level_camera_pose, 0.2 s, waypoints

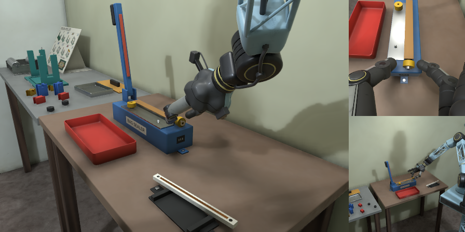R 23 256 667, -46 67 59, 80 3 60, 41, tips 0 -33 176, 30 121 160, 0 31 178, -30 125 157. Camera 355, 0 36 93, 100 -1 0
R506564417454567559580503560041t500500500i500500500m500500500r500500500

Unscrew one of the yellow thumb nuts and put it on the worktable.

R505563417465582545581502559042t500499500i500504496
